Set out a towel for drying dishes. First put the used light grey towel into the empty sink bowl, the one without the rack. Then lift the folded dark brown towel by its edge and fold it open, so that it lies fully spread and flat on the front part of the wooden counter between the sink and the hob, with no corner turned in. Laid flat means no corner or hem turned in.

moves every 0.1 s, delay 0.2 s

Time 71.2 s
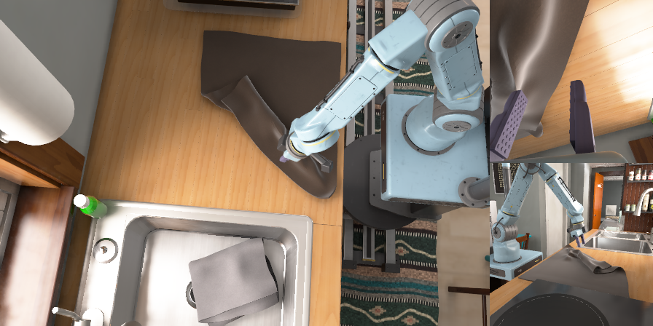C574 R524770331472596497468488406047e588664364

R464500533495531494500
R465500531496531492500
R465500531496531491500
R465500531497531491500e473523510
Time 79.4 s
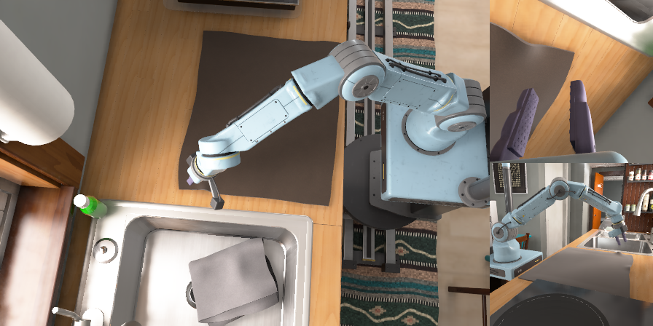C574 R467763312459590488426460446035e555693353

R528460484490513500500
R524463486492512500500
R520468488493510500500
R515479490495507500500
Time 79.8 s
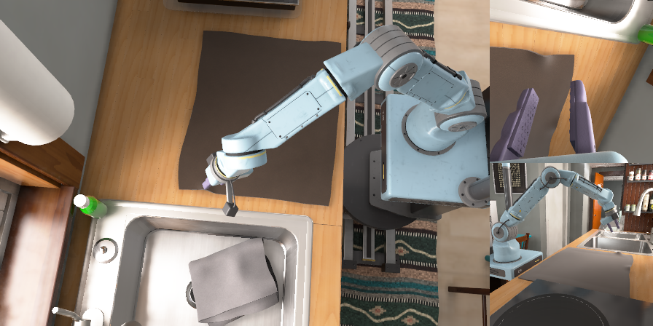C574 R479745305456588483418453468035e568678352

R509488495497504500500
R503494498
hold
R500500500500500500500
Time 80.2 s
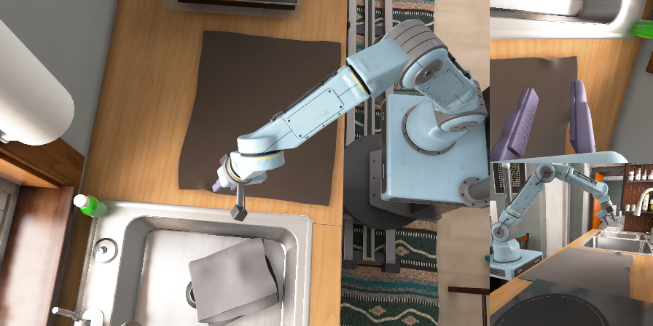C574 R485737301454587482416451478035e576672350

hold
hold
hold
hold
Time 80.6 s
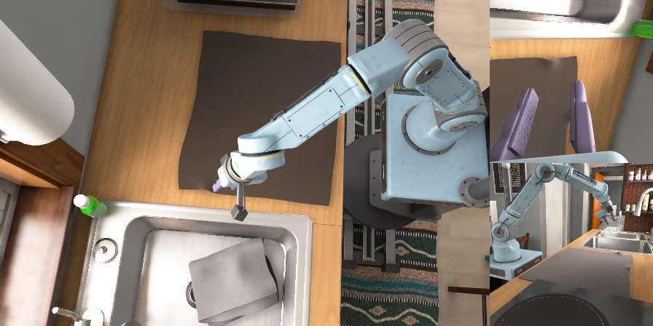C574 R485737301454587482416451478035e576672350

hold
hold
hold
hold
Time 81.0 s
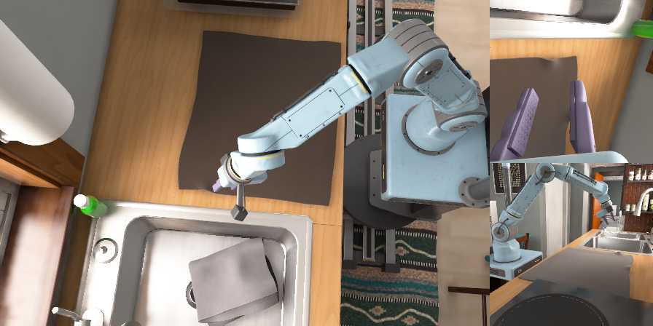C574 R485737301454587482416451478035e576672350

done
